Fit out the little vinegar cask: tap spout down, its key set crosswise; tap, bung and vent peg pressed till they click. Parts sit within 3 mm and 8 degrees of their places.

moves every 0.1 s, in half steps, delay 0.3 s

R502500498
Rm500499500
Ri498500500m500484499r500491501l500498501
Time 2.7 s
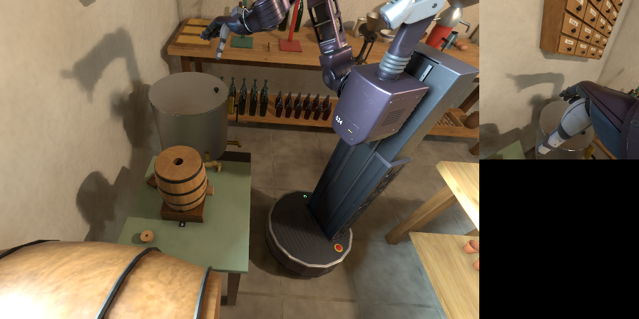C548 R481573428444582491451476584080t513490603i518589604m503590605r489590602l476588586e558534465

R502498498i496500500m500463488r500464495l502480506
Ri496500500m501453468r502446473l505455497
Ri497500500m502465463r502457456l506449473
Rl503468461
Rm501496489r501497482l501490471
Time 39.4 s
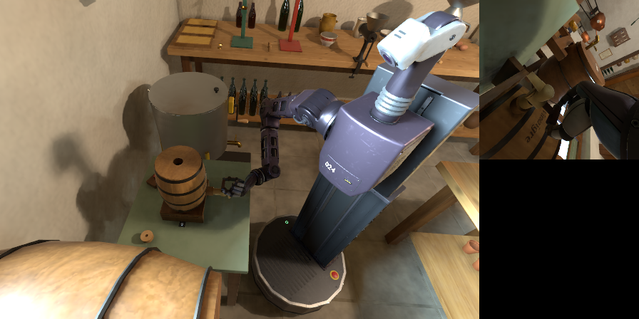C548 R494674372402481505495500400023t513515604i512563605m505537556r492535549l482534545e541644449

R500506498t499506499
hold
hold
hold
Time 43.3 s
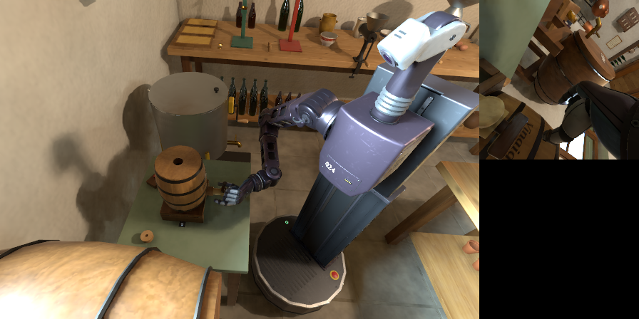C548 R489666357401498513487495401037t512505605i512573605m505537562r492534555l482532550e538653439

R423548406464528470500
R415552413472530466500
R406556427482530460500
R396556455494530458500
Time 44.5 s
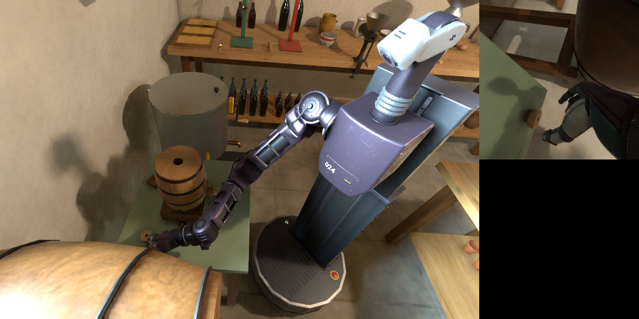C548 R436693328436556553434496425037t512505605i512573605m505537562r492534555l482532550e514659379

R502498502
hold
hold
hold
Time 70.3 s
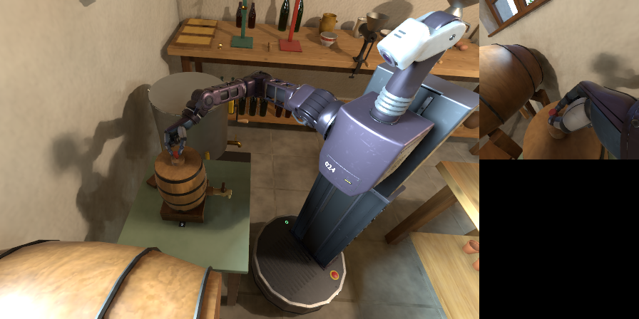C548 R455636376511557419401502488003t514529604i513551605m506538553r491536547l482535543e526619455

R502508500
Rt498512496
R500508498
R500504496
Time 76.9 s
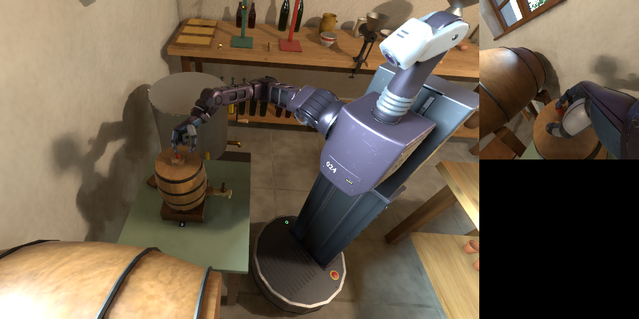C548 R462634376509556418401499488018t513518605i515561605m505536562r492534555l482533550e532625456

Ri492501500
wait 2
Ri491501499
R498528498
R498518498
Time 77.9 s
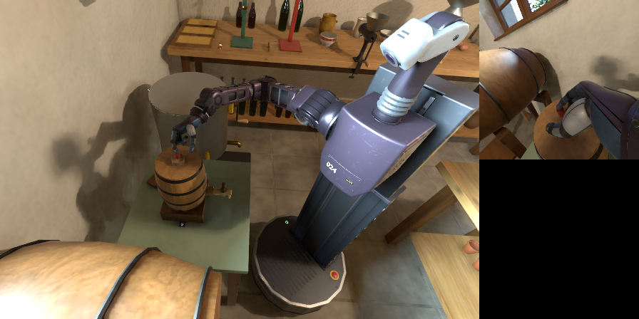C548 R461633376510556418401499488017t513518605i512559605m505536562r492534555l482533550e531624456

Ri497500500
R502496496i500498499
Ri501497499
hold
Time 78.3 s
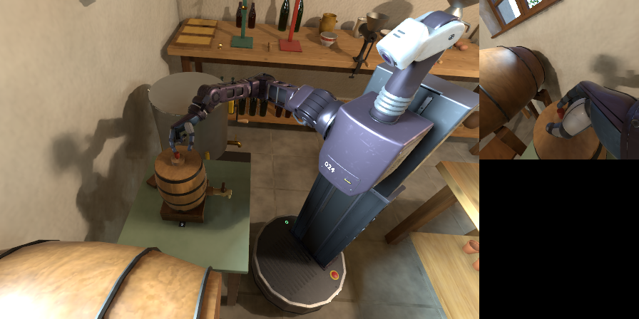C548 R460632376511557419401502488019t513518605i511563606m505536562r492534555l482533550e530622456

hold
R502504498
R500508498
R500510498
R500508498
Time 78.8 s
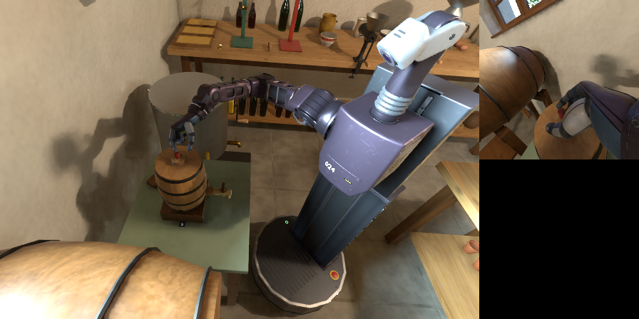C548 R460631376511557419401502488018t513518605i512561605m505536562r492534555l482533550e530622456

R502506498
R502508498
R502510498
R504512498
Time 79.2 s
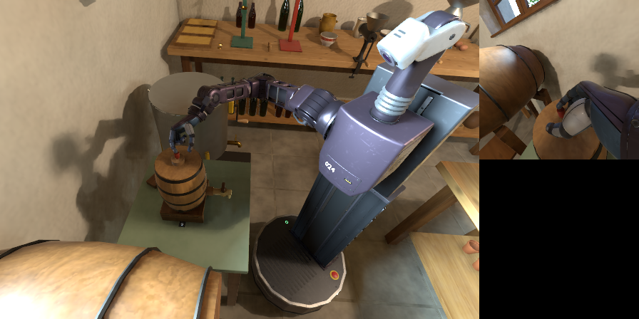C548 R460633376511557419401502488018t513518605i513560605m505536562r492534555l482533550e530622456

R506514498i499501501
R506516498i499502501
R504516496i498502501
R502518494
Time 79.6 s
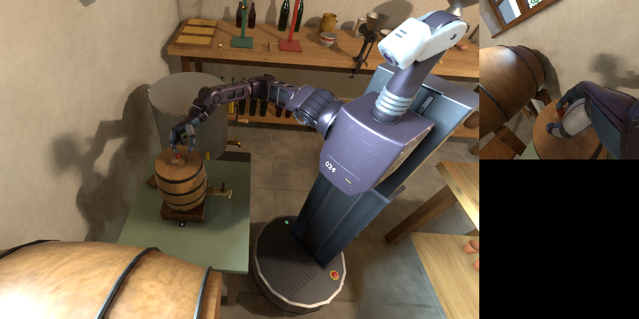C548 R461633376511557418401501488017t513518605i514559605m505536562r492534555l482533550e531622456

R500520494
R498520496
R496520498i496501499
R496522500
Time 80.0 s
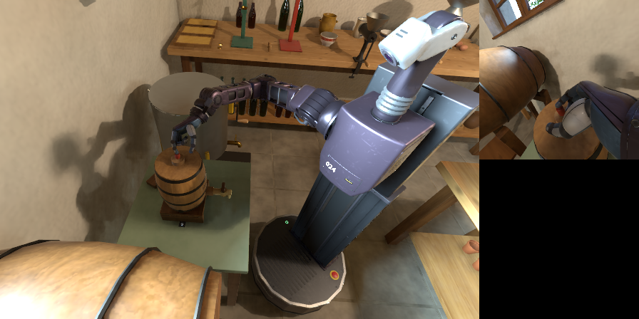C548 R461634376510556418401500488018t513518605i515561606m505536562r492534555l482533550e531623456

R500522502
R504522504i495502500
R504522502i494501500
R504522500
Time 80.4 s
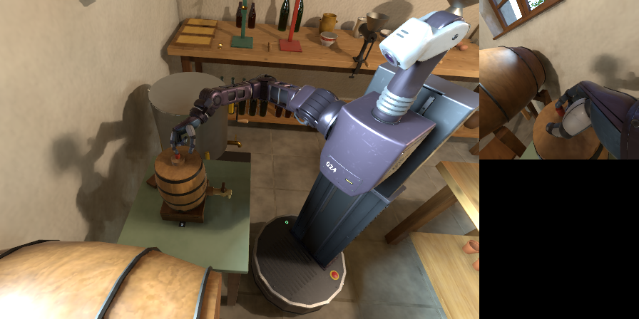C548 R461634376510556418401500488018t513518605i516560605m505536562r492534555l482533550e531623456

R500524496i493499500
hold
R498526496i493498500
R498528498
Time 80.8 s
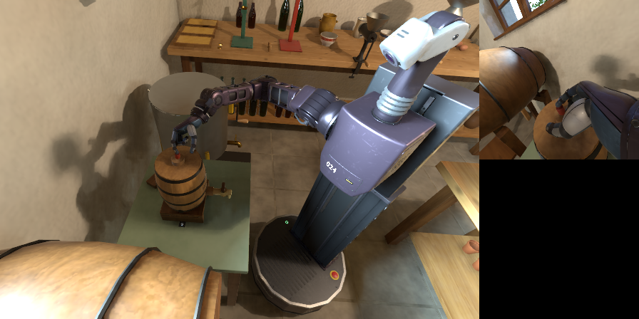C548 R462634376510556418401499488019t513518605i516562605m505536562r492534555l482533550e532624456

Ri493498499
Ri492498499
hold
Ri492498499
Ri492498499
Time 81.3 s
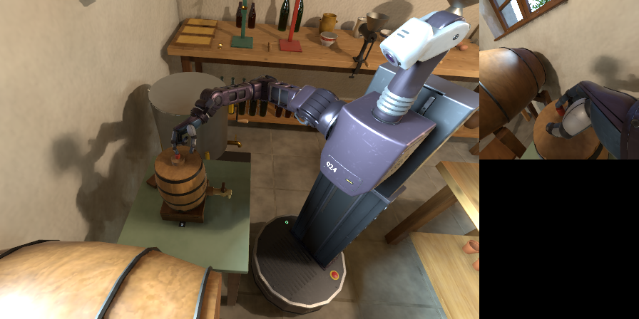C548 R461634376509556417401498488018t513518605i515561606m505536562r492534555l482533550e532624456

R498522500i491498499
R498512500
R496502500
R496494500
R498490500
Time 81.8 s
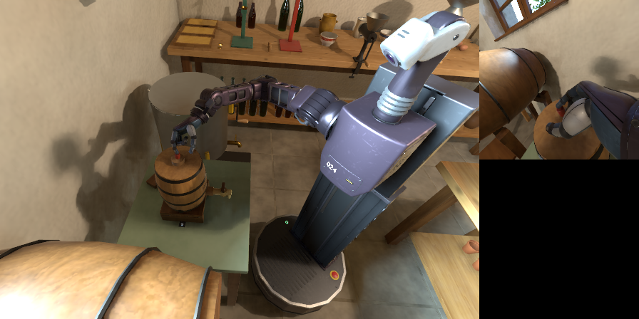C548 R461634376509556418401498488018t513518605i513560605m505536562r492534555l482533550e532624456

R500490498
R502494496i498500499
Ri500500499
Ri501500500
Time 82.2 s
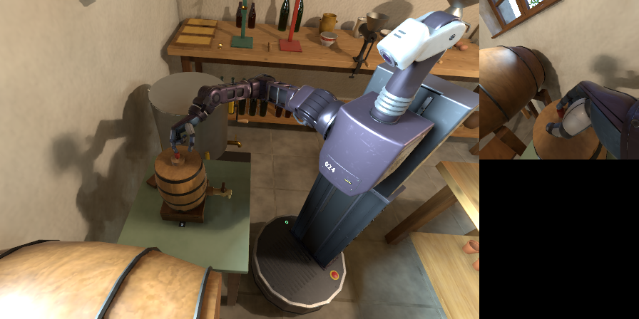C548 R460632377511557419401502488018t513518605i512561606m505536562r492534555l482533550e531623456

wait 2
R502502498
R502506498
R502508500
R500508500
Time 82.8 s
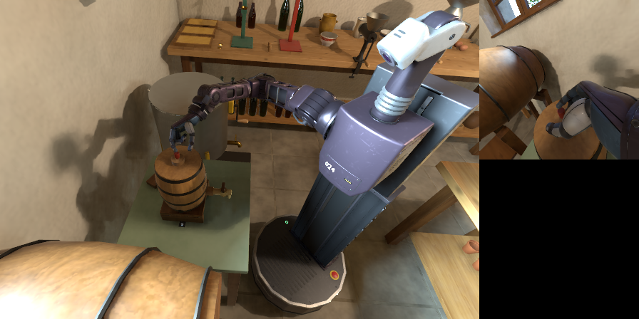C548 R461632376511557419401502488018t513518605i513561606m505536562r492534555l482533550e530622456

R500506498
R500506496
R502508496
R502512496
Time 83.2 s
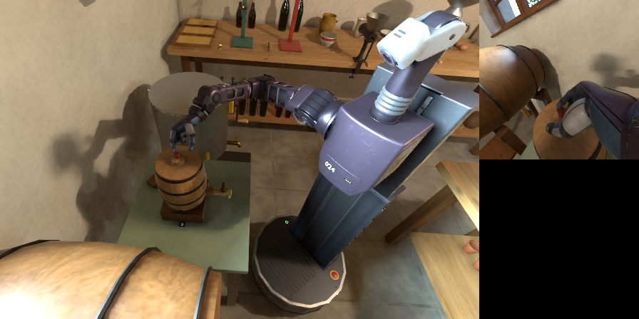C548 R461633376511557419401502488018t513518605i513561606m505536562r492534555l482533550e531623456

R504514498
R504516498i498500499
R502516496
R500518494
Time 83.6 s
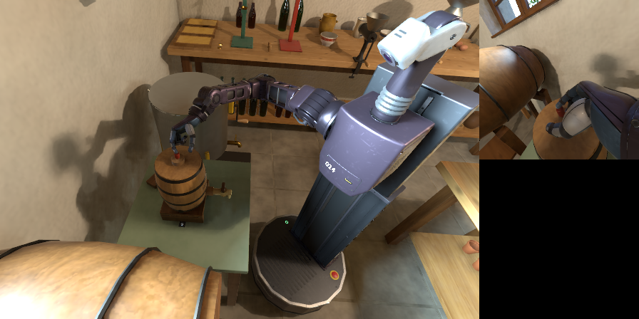C548 R461633376511557419401502488018t513518605i514560606m505536562r492534555l482533550e531623456

R498518494i497500500
R496520496
R496520500
R496520504i496501501
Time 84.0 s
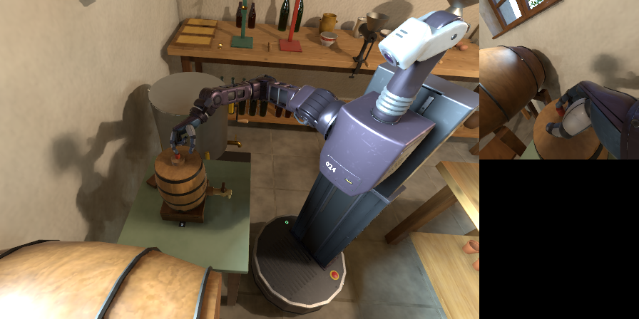C548 R461634376510556418401500488018t513518605i515560605m505536562r492534555l482533550e531624456

R500520504
R504522504i495503501
R506522500e506498504
R506522498i494503500e504494504
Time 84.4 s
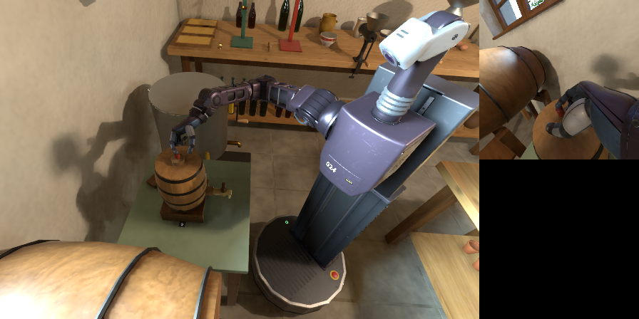C548 R461634376510556418401500488017t513518605i515558605m505536562r492534555l482533550e531624456

R502522494
R498524494
Ri493501500
R498526498i493501500
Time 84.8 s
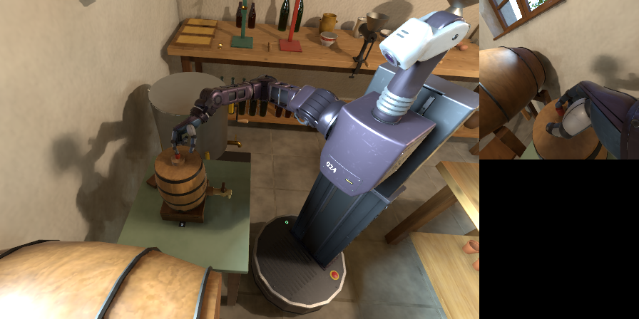C548 R461634376510556418401499488018t513518605i515561606m505536562r492534555l482533550e532624456

R498526498
Ri493501499
Ri492501499
hold
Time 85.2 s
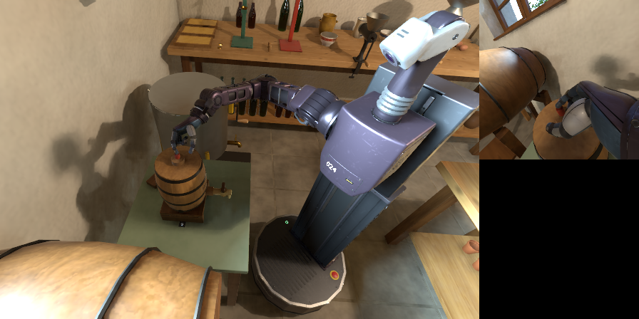C548 R461634376509556418401499488018t513518605i514560606m505536562r492534555l482533550e532623456

Ri492502499
R500522500i492502499
R498510500
R498500500i492502500
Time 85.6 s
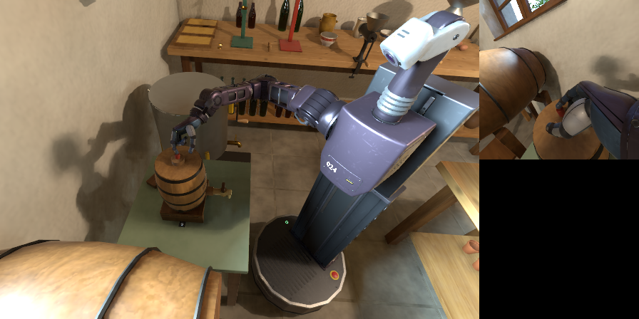C548 R461634376509556418401499488018t513518605i513560605m505536562r492534555l482533550e531623456

R498490500
R498488498
R500490496
R502494496i499498499
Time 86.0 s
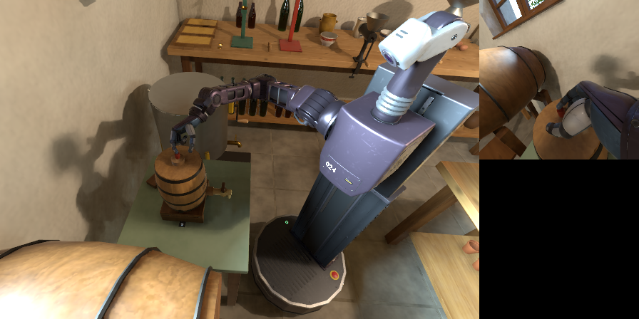C548 R461633376511557418401501488019t513518605i511562606m505536562r492534555l482533550e531623456

Ri501498499
Ri501498499
Ri501499500
hold
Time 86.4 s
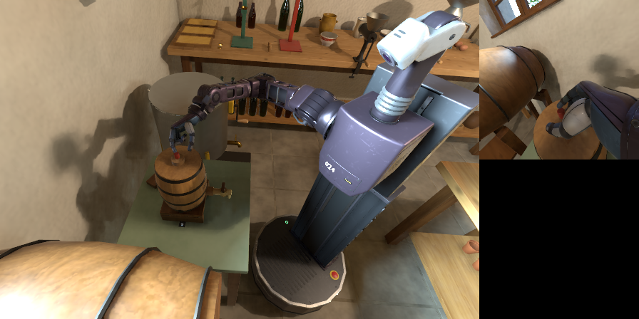C548 R461632376511557419401502488019t513518605i511562606m505536562r492534555l482533550e530622456

hold
R502502498
R502506500
R502508500
R502508500
R502506498
R502506498
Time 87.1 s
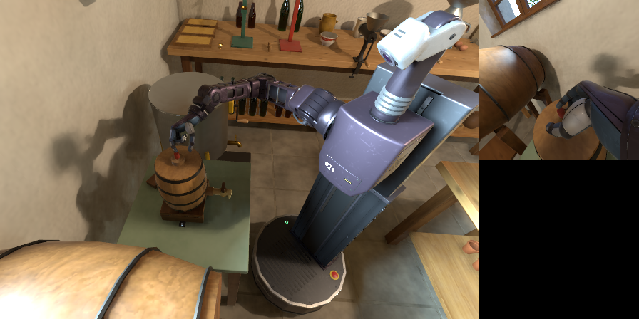C548 R461632376511557419401502488018t513518605i513561605m505536562r492534555l482533550e530622456

R502506496
R502508496
R504512496
R508514496i499500500
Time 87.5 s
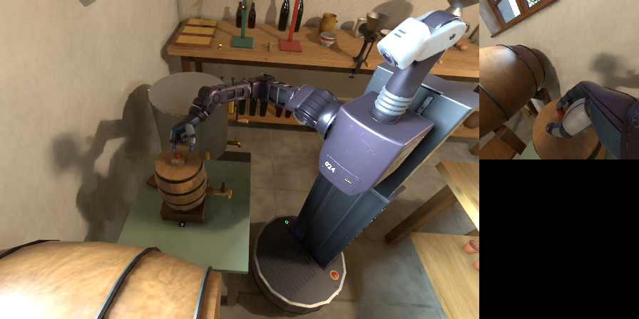C548 R461633377511557419401502488018t513518605i513561605m505536562r492534555l482533550e531623456

R508516494i498500500
R504516492
R500518492
R496518494
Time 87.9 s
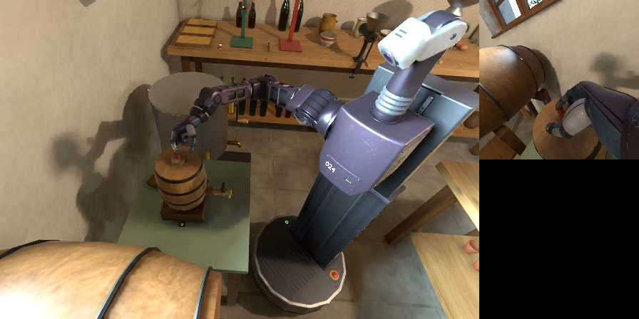C548 R462634376510557418401501488019t513518605i514562605m505536562r492534555l482533550e532623456

R496520496i497498500
R498520500
R502520502
R506520502
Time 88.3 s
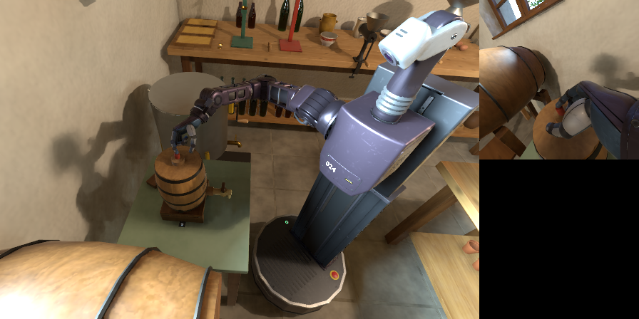C548 R461634376510556418401500488018t513518605i515560605m505536562r492534555l482533550e531623456

R508520500i496500500
R508522496i495499500
R504522492
R500522490i495497499
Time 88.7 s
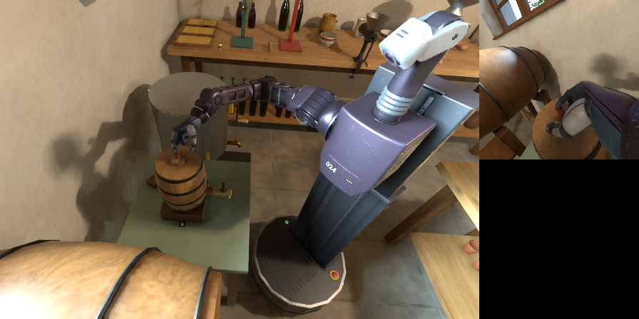C548 R462634377510556418401499488019t513518605i515562606m505536562r492534555l482533550e533624456

R498524492i494496499
R496524496
Ri494498499
hold
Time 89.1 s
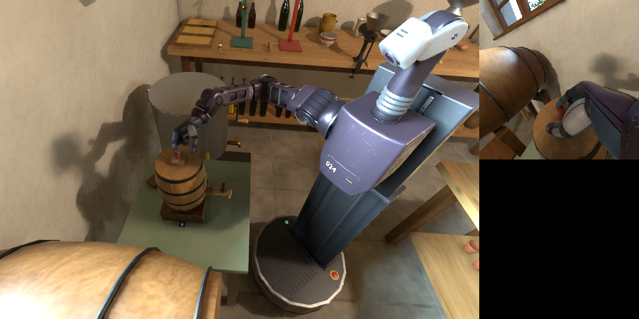C548 R462634376509556418401499488018t513518605i514560605m505536562r492534555l482533550e532624456

Ri493499499
hold
Ri494500500
R500520498i494501500
R498508498
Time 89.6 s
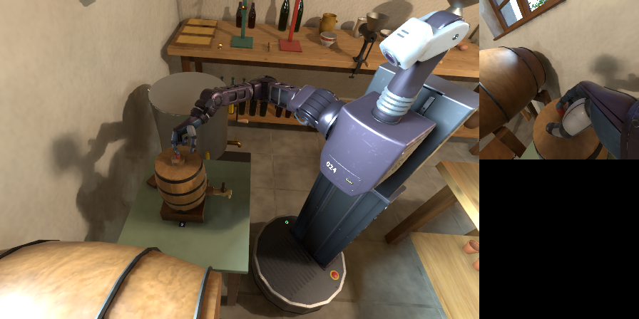C548 R461634376509556418401499488017t513518605i513559605m505536562r492534555l482533550e532624456

R496498498
R494488498
R496484498i494502500
Ri496501500
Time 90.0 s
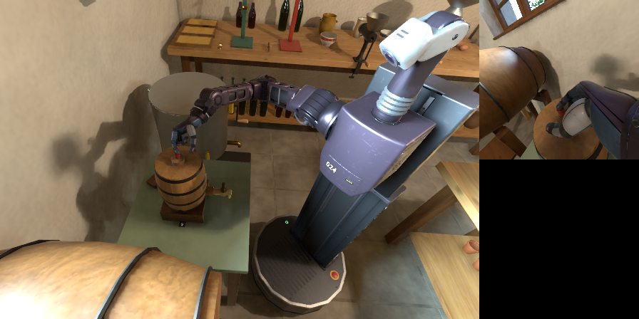C548 R461634376510557418401500488017t513518605i512559605m505536562r492534555l482533550e532624456

Ri500500499
R502498496i501499500
Ri501499500
hold
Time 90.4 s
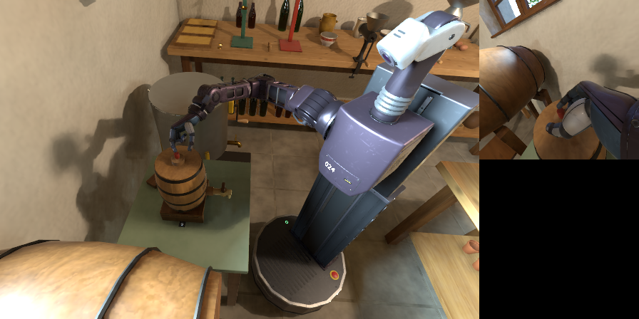C548 R461632376511557419401502488018t513518605i512561606m505536562r492534555l482533550e530622456

hold
R502504498
R502506498
R502508500
R500508498
R500508498
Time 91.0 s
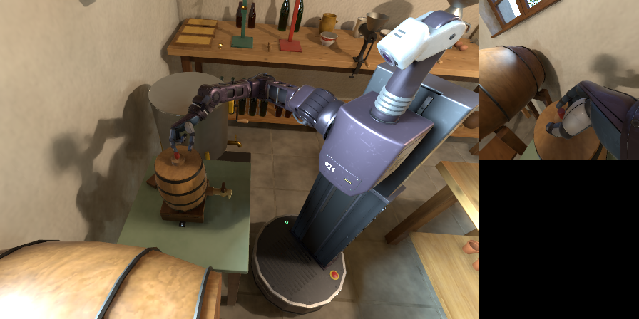C548 R461632376511557419401502488018t513518605i513561606m505536562r492534555l482533550e530622456

R500506498
R502506498e504498504
R504510498e504496504
R506512498
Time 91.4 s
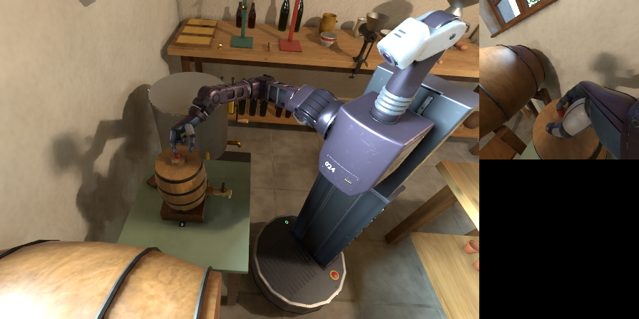C548 R461633376511557419401502488018t513518605i513561606m505536562r492534555l482533550e531623456

R506514498
R506516494i498500499
R504516492
R498518492
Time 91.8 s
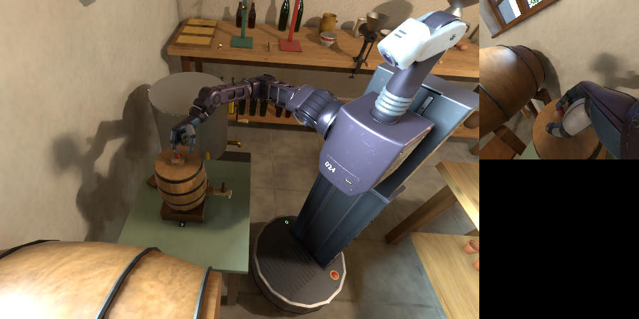C548 R461634376511557418401501488018t513518605i514560606m505536562r492534555l482533550e531622456

R494518494
R494518500i497499500
R498518504
R502520506i496501501
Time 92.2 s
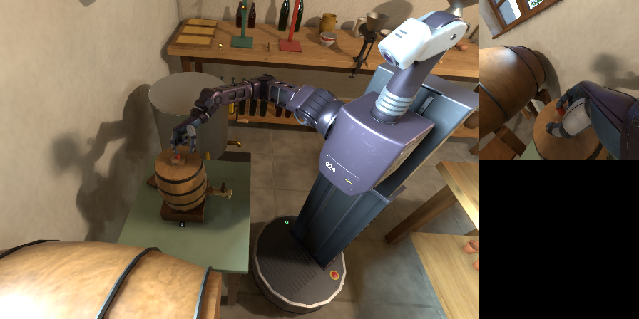C548 R461634376510556418401500488018t513518605i515561605m505536562r492534555l482533550e531623456

R506520506i495501501
R508520502i494501501
R506522496
R502522492
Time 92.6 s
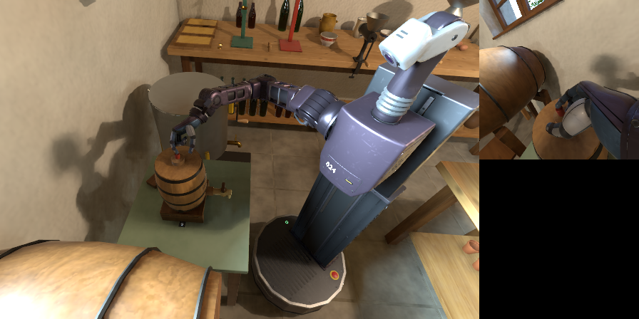C548 R461634376510556418401500488017t513518605i515559605m505536562r492534555l482533550e531623456

R500524492
R498526494
R498526496i494499499
R498526498i494499499
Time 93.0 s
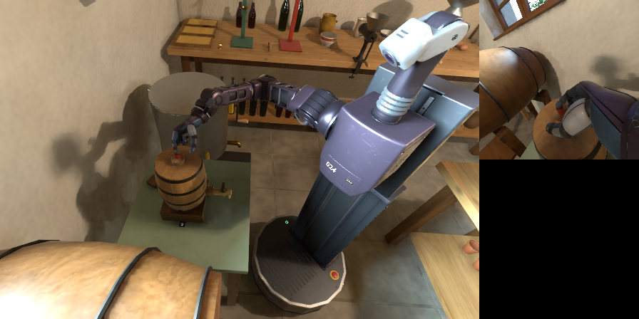C548 R462634376509556418401499488019t513518605i515562606m505536562r492534555l482533550e532624456

hold
Ri493499499
hold
hold
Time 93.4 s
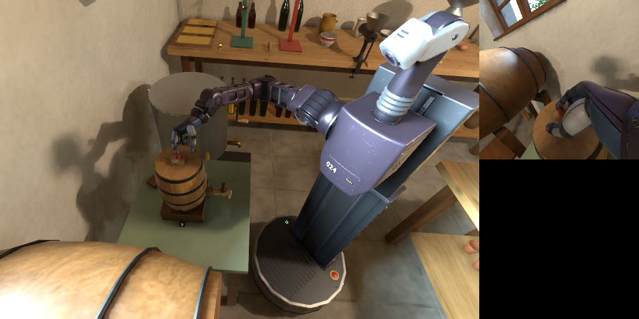C548 R461634376509556418401499488018t513518605i514560606m505536562r492534555l482533550e532624456

R498516498i493500499
R498504498i492500499
R496494498
R496488498
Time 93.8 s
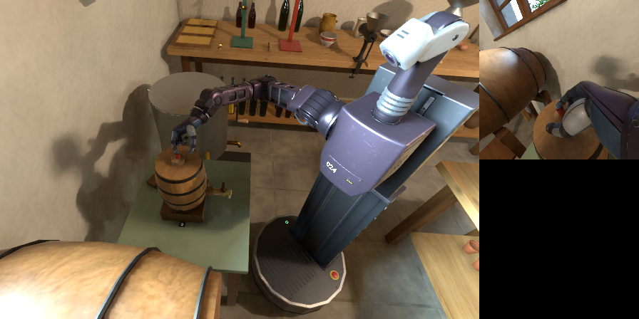C548 R461634376509556418401499488018t513518605i514560605m505536562r492534555l482533550e532624456

R498488498
R502490496i497500500
Ri500499500
Ri501499500
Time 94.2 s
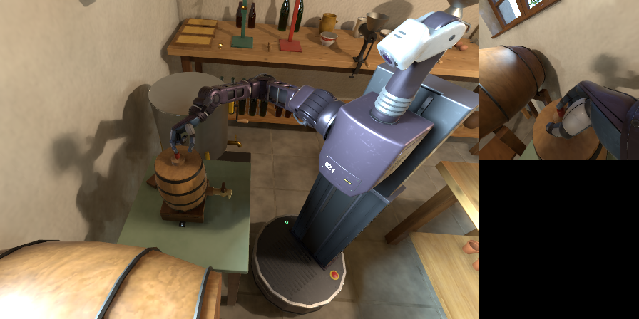C548 R460633376511557419401502488018t513518605i512561605m505536562r492534555l482533550e531622456

hold
hold
R500504498
R500508498
R500510498
